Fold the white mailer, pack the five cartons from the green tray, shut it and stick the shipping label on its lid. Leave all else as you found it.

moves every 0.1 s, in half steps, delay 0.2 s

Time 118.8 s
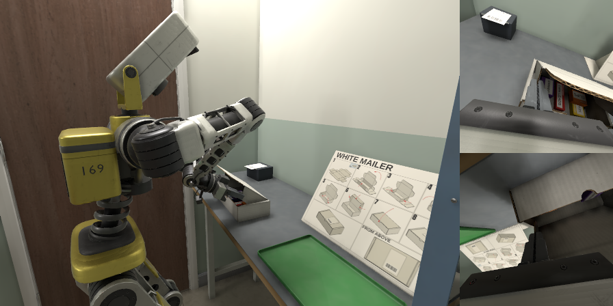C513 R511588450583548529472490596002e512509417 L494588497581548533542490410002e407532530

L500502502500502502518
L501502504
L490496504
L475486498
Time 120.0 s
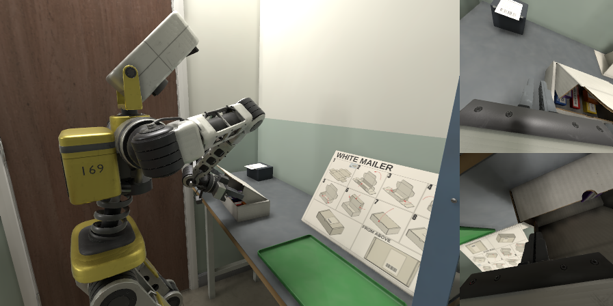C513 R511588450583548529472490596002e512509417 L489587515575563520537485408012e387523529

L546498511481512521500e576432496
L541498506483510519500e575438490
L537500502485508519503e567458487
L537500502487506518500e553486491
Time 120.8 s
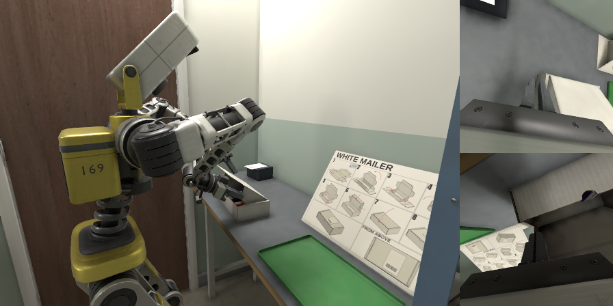C513 R511588451583548529472490596002e512509417 L508586518553584491530471409008e414505527

L566514429469518533500
L566514421477512524492
L562522417488506512500e583524452
L554530418e566516457
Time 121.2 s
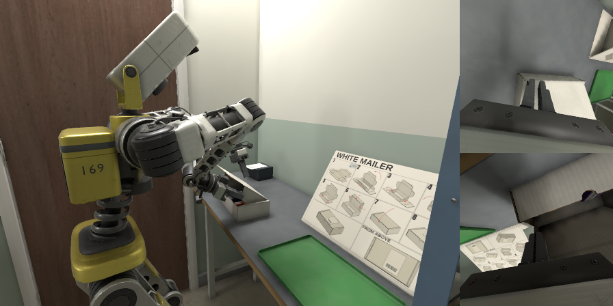C513 R511588450583548529472490596002e512509417 L522589505529590466527458413000e434516523

L538540433
R502500500500498500518 L520544450
R502500498 L503532471
R499500494501500504500e516508487 L492516487
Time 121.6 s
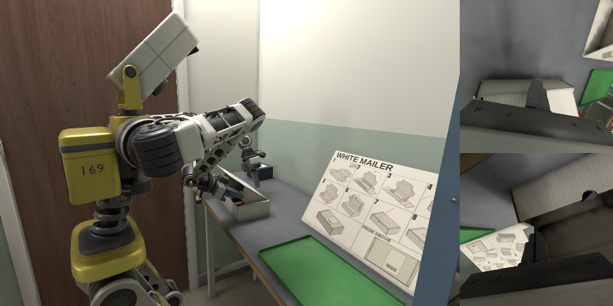C513 R511588450583548529472490595002e512509417 L532596488525589463527456414000e449522513

R486492488495500521500e538498461 L492506499
R475482484486498539496e547474440
R473476484474492551500
R476472490463482559491
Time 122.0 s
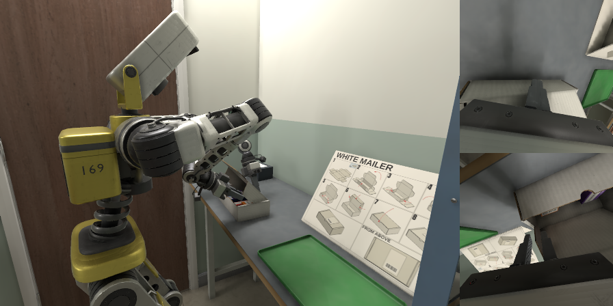C513 R509587449576558528473490596020e517509413 L531600486525589463527457414000e450523513

R475462494458462555500
R469454499461440549492
R469450507468424540500
R471446519477416532500
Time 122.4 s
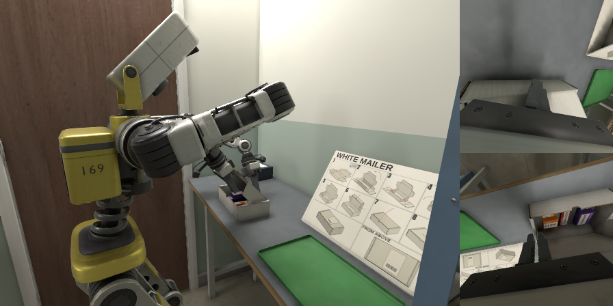C513 R503579446541589519454502589000e527499393 L531600486525589463527457414000e450524513

R471450531488408524500
R473456545497400519500
R476468550504398510500
R480482552510402500500
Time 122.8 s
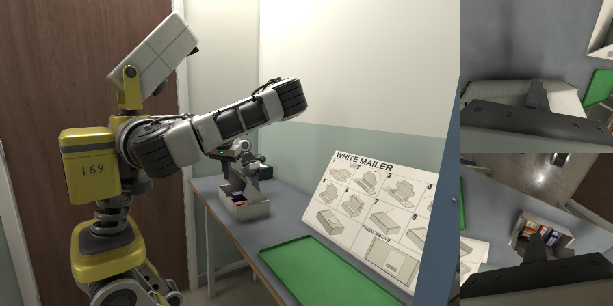C513 R496568452506598520409497541000e531498381 L531600486525589463527457414000e450524513

R485492543511418494500
R492498528507440493500e497508519
R496500515505464493500
R499500506503486495500
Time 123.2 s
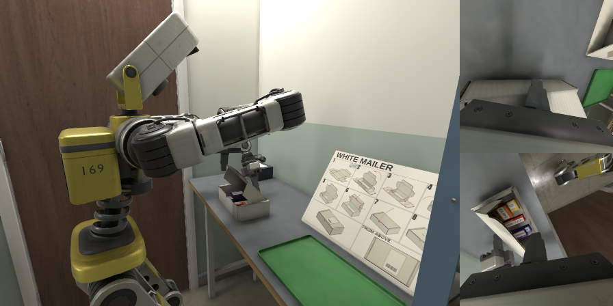C513 R492564462491597524403497476000e532504385 L531600486525589463527457414000e450524513

hold
hold
R513508506
R526516512
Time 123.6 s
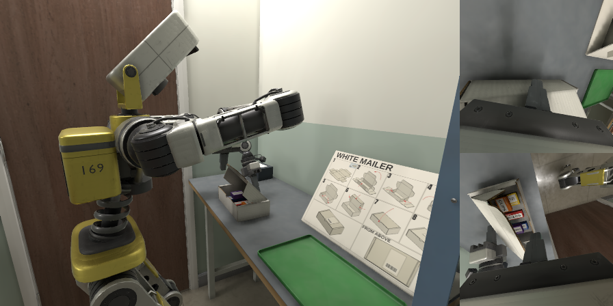C513 R492564463490597524406499465000e531504386 L531599486525589463527457414000e450523513

R528514510
R519512507
R505526503
R496550499
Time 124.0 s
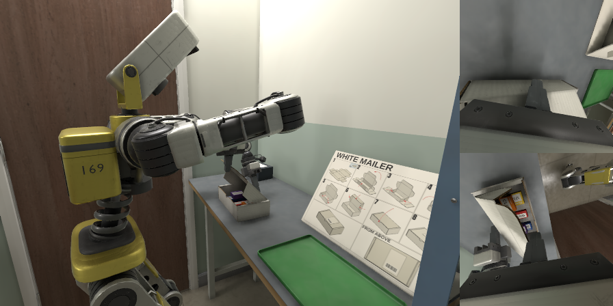C513 R497567465490597524406499465000e532506386 L531600486525589463527457414000e450523513

R495562497
R500566500
R493570497
R487570496
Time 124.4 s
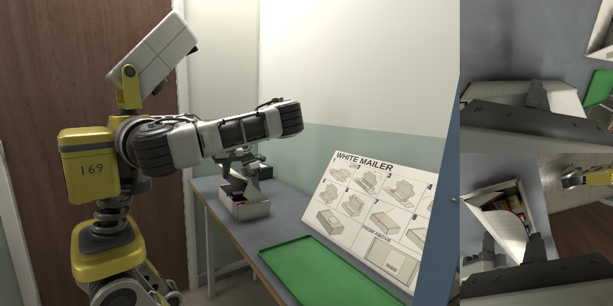C513 R494577464490596524406499465000e532511388 L531599486526589463527457414000e450524512

R489562498
R500552500
R513538504
R522528509
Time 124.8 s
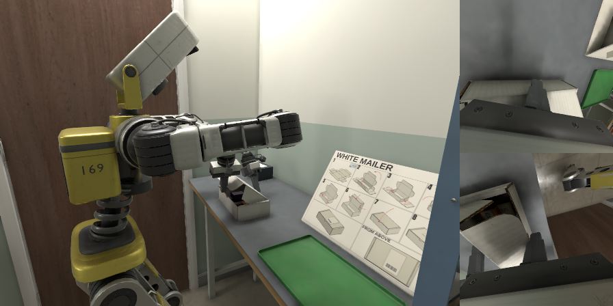C513 R492589463491597524406500465000e532516389 L531599486526589463527457414000e450523513

R528518510
R528510510
R519512507
R509516503
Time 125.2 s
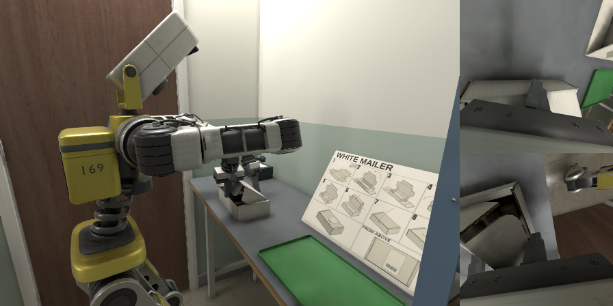C513 R496594465490597524406499465000e532520389 L531599486526589463527456414000e450523513

R502514500
hold
hold
L495466509
L489434520
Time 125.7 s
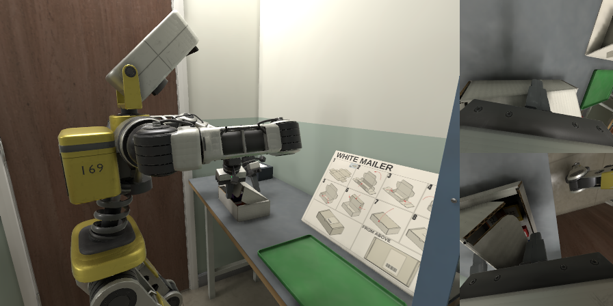C513 R497595465491597524406500465000e532521390 L531599486526589463527457414000e450523513

R502508500 L467428534e458454529
L442448540e443454535
Re496498503 L435470535e433470537
L439490522e442484530
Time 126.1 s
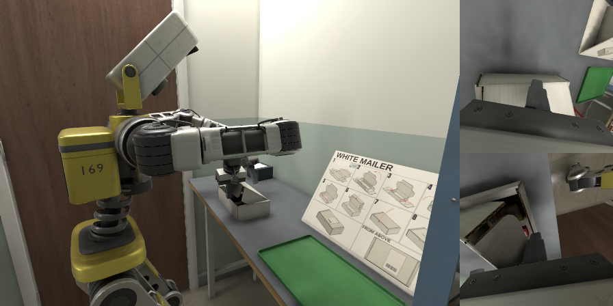C513 R497595465491597525406500465000e532522390 L527589490526589463527457414000e445517517

L457512509e460496518
L474526500
L485528496
R502508500500500498500 L487530496
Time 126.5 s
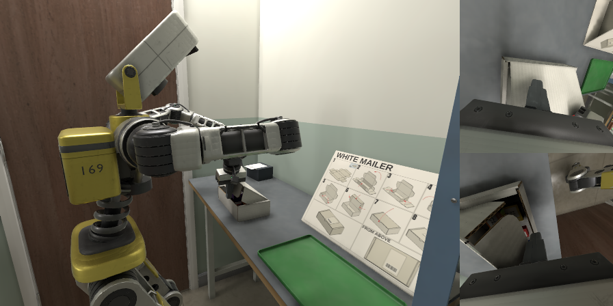C513 R497595465491596525406500465000e532521390 L514585495526589463527457414000e433512523

R502508500502500489500 L489534496
R502508502507500481500 L491534497
R502506502508500476500 L496528499
R500502500508500476500 L498524500
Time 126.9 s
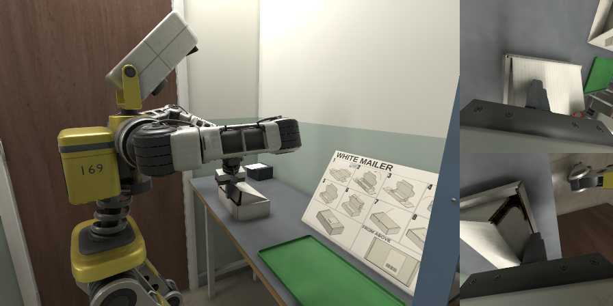C513 R497595465496596526406506465000e532519391 L512590494527589463527456414000e431515524

R491496495506500485500 L498526500
R480488487 L498530500
R481474456 L500526502
R490462427 L502520502
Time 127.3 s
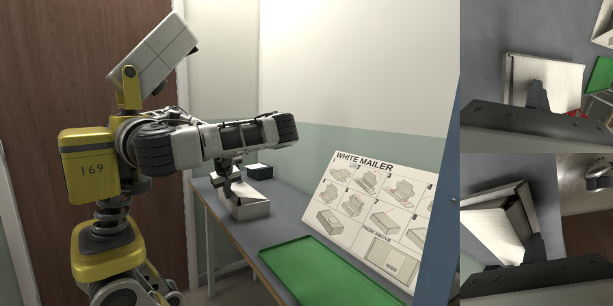C513 R497595465509595531408520466000e531517393 L511592494526589462527456414000e431516524

R511466415496494501500e519462428 L502520502
R528474421492486499510 L502522502
R539482429488476500508 L502522502
R548488434484470501513 L502518502
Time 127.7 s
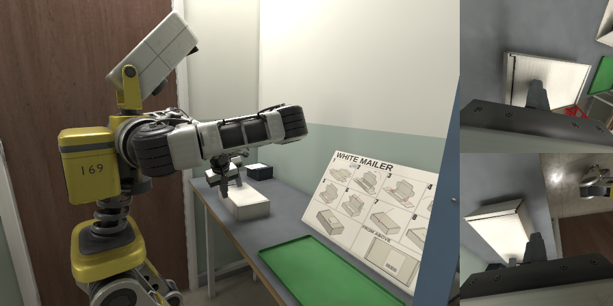C513 R495588451509595531409520464000e534511382 L511595494526589462527456414000e432517524

R551488439482470501500 L501500504
R551488439482470499505 L497478505502500502510
R551488437482468499500 L485454510
R549486438484468499506 L474436514500500498520e461464510
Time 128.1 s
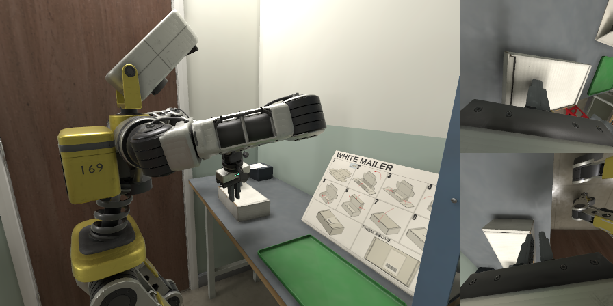C513 R504585436503597522418516445013e536507364 L511595494526589462527456414000e432517524

R549486438484468499500 L463434520e449458510
R549488438484470499506e490492449 L457442523e449470508
R549488438484470499500 L474464514e467488507
R545488442484470499500
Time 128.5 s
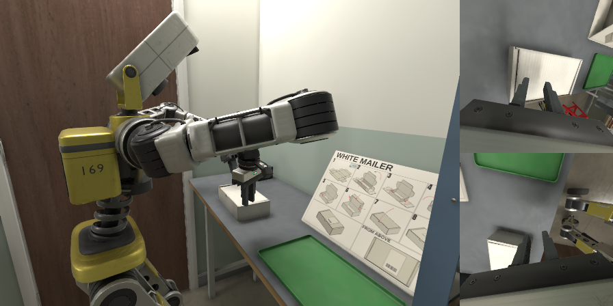C513 R515582422500599510434508425024e534506350 L506583497526589463527456414030e424510526

R529494465490482500500 L500502500
hold
hold
L500500500
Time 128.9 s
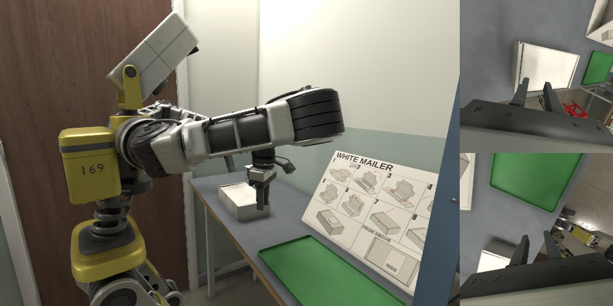C513 R524579410499600500450500413030e532505341 L502578499526589463527456414030e419508527

R500502500
hold
hold
R500502500 L500498500
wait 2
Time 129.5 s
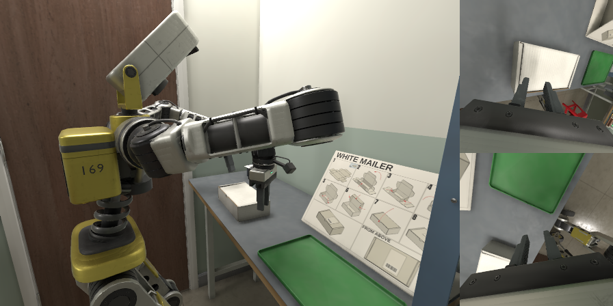C513 R524579410500600500450500413030e532505341 L502578499526589463527456414030e419509527

hold
L508506523525512494500
L515512546552524486500
L518512552560528482500
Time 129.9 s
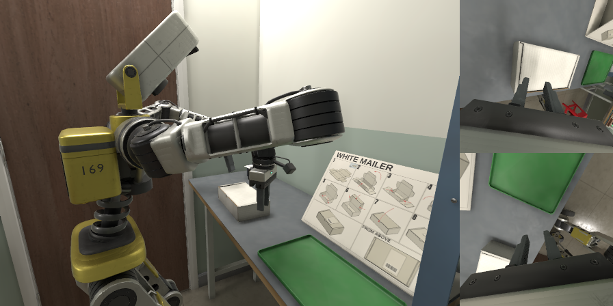C513 R524580410500600500450500413030e532506341 L502579500526590465526458413030e419508527

L517510554558528481500e502492498
L517510554558528481500e495514505
L517514554560526482500e497514505
L519512554560526482500e499518504
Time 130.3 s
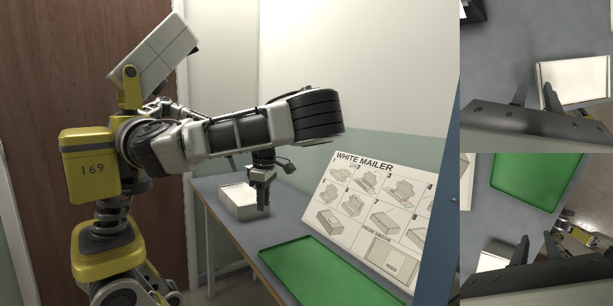C513 R524580410500600500450500413030e532505341 L506581512535594500502499400030e421504526

L519510554558528481500e493526507
L519512556558528481500e487538510
L519512556560528480500e485544510
L519510554560528480500e489544508
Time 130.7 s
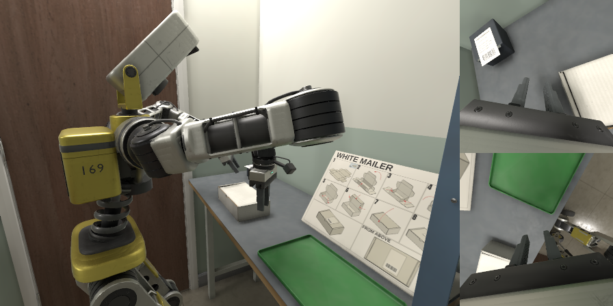C513 R524580410500600500450500413030e532505341 L510584524551580530484543411030e420509527

L517508554560526480500
L517510556560526480500
L517512556560528482500
L517510556560528482500
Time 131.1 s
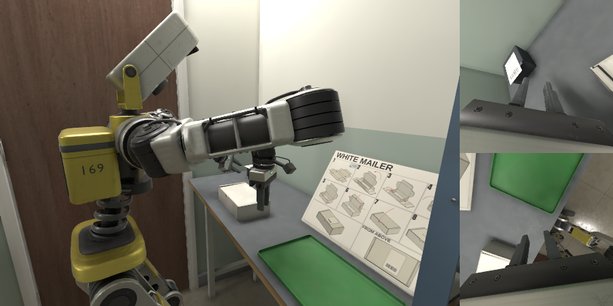C513 R524580410500600500450500413030e532505341 L514586535570553548478580444030e417519529

L517510556556526481500
L521516566539518488500e511540494
L524518571517508495500
L516508548
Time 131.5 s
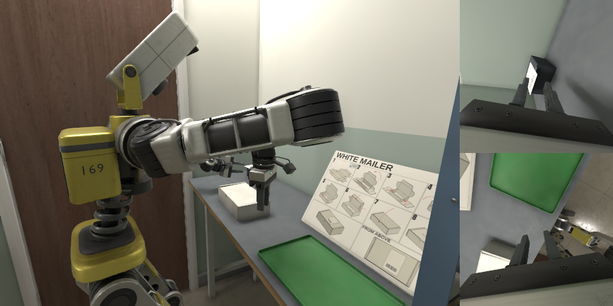C513 R524580410500600500450500413030e532505341 L518589548585522549483597485030e416531529

L503502518502500500500
hold
hold
hold
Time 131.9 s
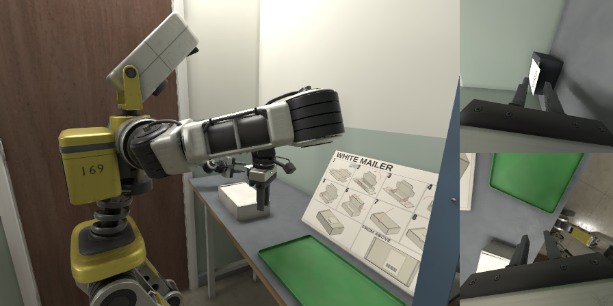C513 R524580410500600500450500413030e532506341 L521591556586519547483598491030e418534528

hold
L520502511
L538506522
L542510524
L538510522
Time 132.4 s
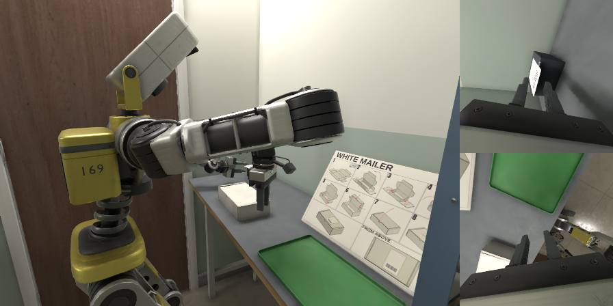C513 R524580410500600500450500413030e532506341 L524591558586519548483598491030e420535527

L523504515
hold
hold
L500500500500500500470
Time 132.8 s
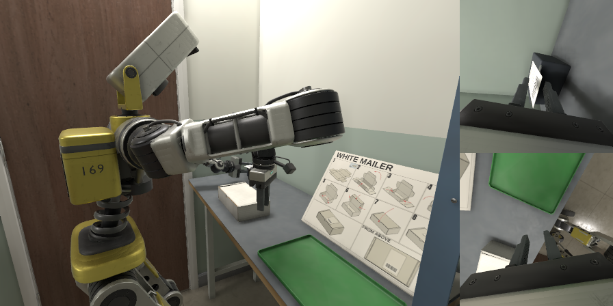C513 R524580410500600500450500413030e532506341 L531593562586519548483598491030e427538524

hold
hold
hold
L498502498
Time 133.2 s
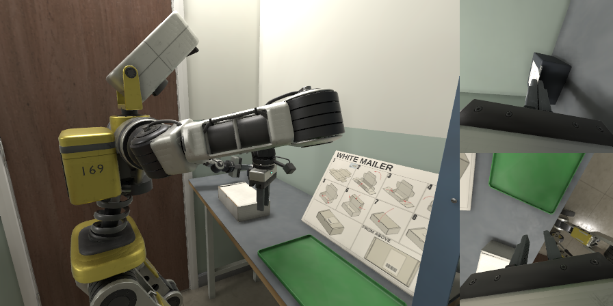C513 R524580410500600500450500413030e532506341 L531592562586519548484598491000e427538524

L493488495
L488470490e482470511
L480446479e472454517
L480434475e468450517
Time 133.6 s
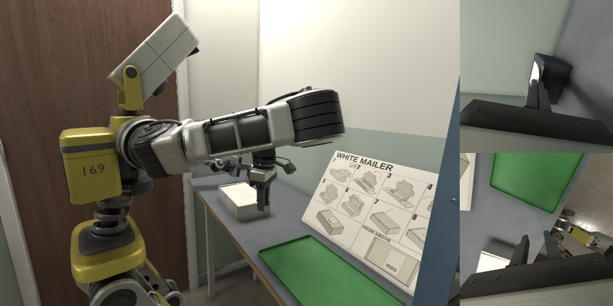C513 R524580410500600500450500413030e532506341 L530591561586519548483598491000e426538525

L487458482e475468510
Le494492503
hold
hold
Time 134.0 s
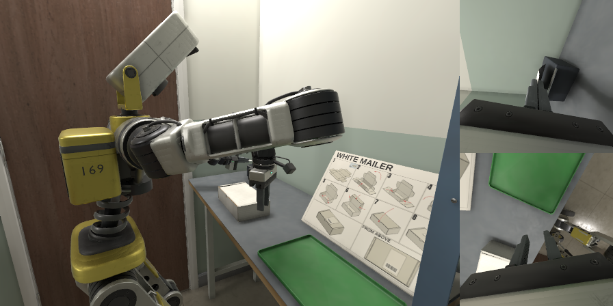C513 R524579410500600500450500413030e532506341 L526580557586519548483598491000e420529528

hold
L500498498
L492498475500502500500
L480496436500504500500
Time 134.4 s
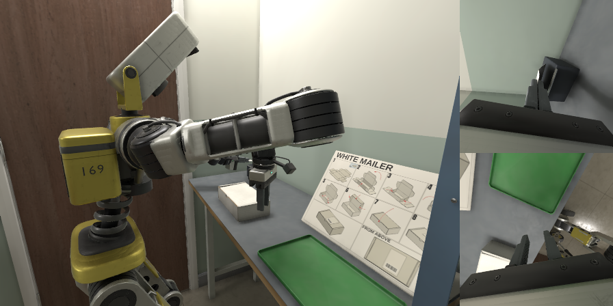C513 R524580410500600500450500413030e532506341 L526580557586519548483598491000e420529528

L471496409500506500500
L470496400500506500500e476506504
L470496400500506500500
L470494400500506500500
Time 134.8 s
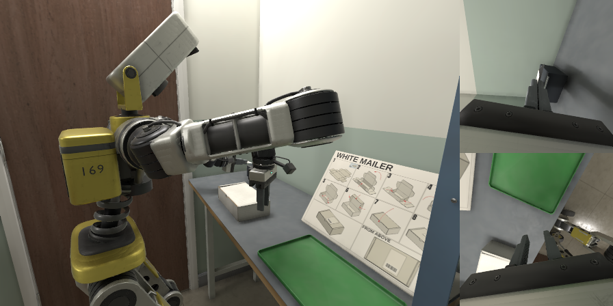C513 R524580410500600500450500413030e532506341 L522579542587519545483598491000e416527529

R501500520500490500500 L470496400498506500500
R503500556500476500500 L470496400498506500500e508504499
R505502582500468500500 L470496401500506500500e518504497
R504502588500464500500 L472496401500506500500
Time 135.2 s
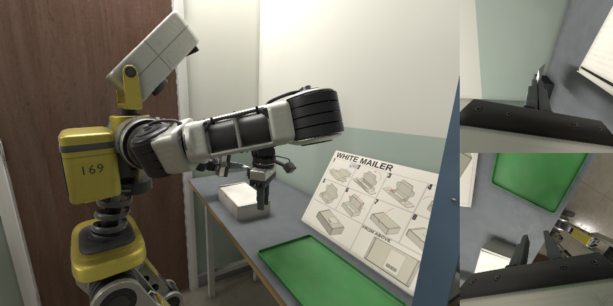C513 R524580414500600500455500411030e532505343 L514578519589520541482598491000e413529529

R504500588500464500500 L472496399500506500500
R504500586500464500500 L470496400500506500500
R506500586500464500500 L472498399500504500500e550528484
R506500588502464500500 L476500399e568536471
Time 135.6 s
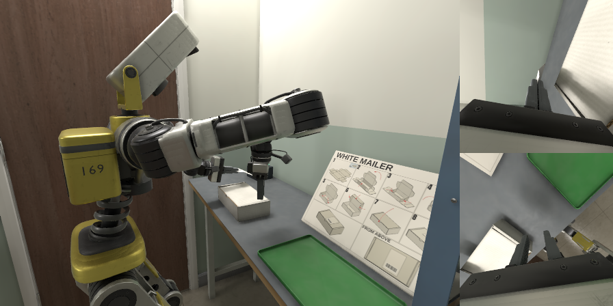C513 R526580433500600499481499402030e535505363 L508577497591520537481598492000e418532528

R506502586502464500500 L490508402e577546461
R504502586502466500500 L512520411e581552449
R499506585502466498500 L520532434
R493514584502464498500 L514538461
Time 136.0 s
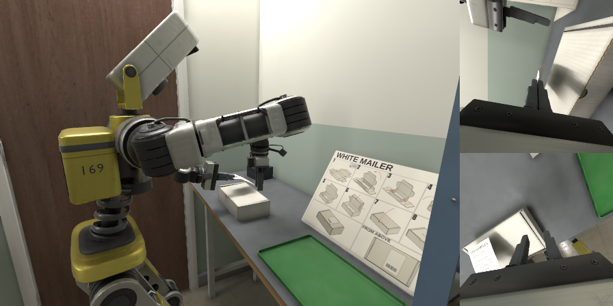C513 R527580453499600499508499400030e534508381 L504578475591520536481598492000e432540522

R483522584500468500500 L503538481
R475532585500478500500 L492536491
R478538564502488498500 L487532494
R490542528 L489528496e483528497
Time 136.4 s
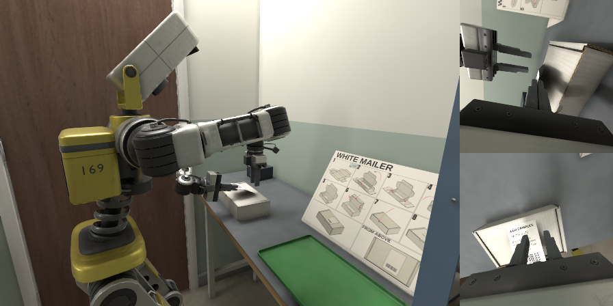C513 R524584472499600499533499405030e527513399 L506586467591520536481598492000e441549514

R501542504 L493520497e480526499
R502538500 L498510500e488514500
R500532500 L500502500
R500526500
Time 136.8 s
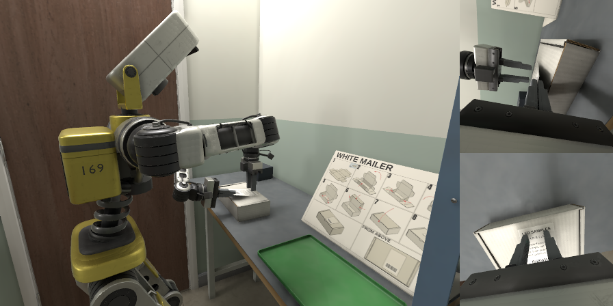C513 R522593478500600499536499407030e522520408 L504592467591520536481598492000e438555513

R500518500 L500500500500500500510
L500500500500500500508
hold
L500502500
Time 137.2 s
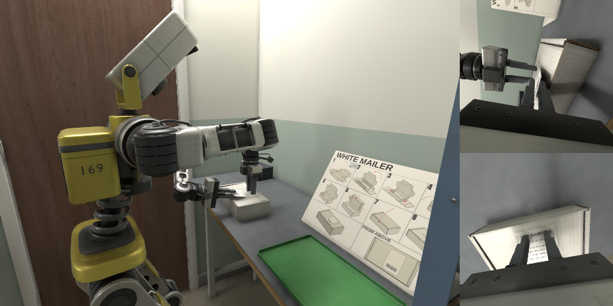C513 R522596478501600500536500407030e522522408 L504592467591520536482598493007e437555513

hold
hold
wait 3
L503500504
hold
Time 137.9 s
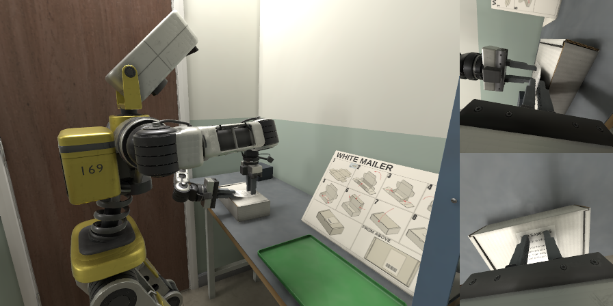C513 R522596478501600500536500407030e522522408 L504592466591520536482598493006e437556512

hold
L502502502
hold
L498502500498502500503
L485498494
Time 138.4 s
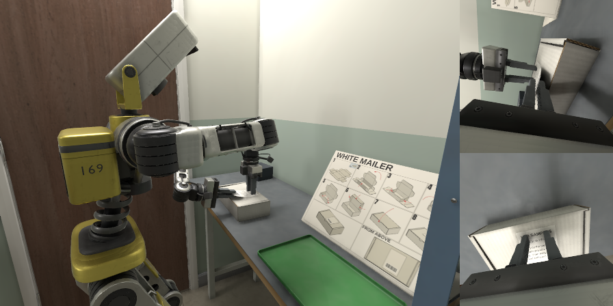C513 R522596478501600500536500407030e522522408 L504592467591520536482598493006e437555513

L470494489500500502503e486516500
L464492488e473528498
R500514500 L463490494e462528502
R500500500 L462478528e433506527
